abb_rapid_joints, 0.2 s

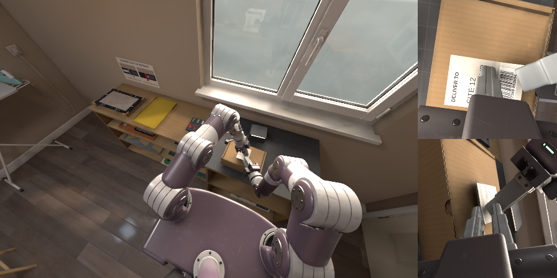R joints -12 39 81 65 -20 -74 -79, 463 -30 113, 79 50 -35, 41 -1 91, 17. L joints -13 66 10 75 -127 -35 54, 516 -19 102, -1 -47 -88, -100 4 -1, 0. Torso joints 829. Base. Head 23 54. Camera 9 28 895, 54 23 -81, 39 -92 0
T_ROB_R: MoveAbsJ [-12.0,39.1,80.9,65.2,-19.5,-74.2,-78.7], vmax, fine, tool0;
T_ROB_R: g_MoveTo 17.0;
T_ROB_L: MoveAbsJ [-12.7,66.3,9.8,75.1,-126.8,-35.1,54.2], vmax, fine, tool0;
T_ROB_L: g_MoveTo 0.0;
Set_torso [828.5];
Set_base [0.0,0.0,0.0];
Set_head [22.9,54.3];

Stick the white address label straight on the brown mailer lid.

T_ROB_R: MoveAbsJ [-10.4,35.6,83.3,68.8,-20.8,-76.6,-79.8], vmax, fine, tool0;
T_ROB_L: MoveAbsJ [-12.7,66.9,9.7,74.6,-127.0,-35.1,54.5], vmax, fine, tool0;
Set_base [0.1,0.2,0.0];
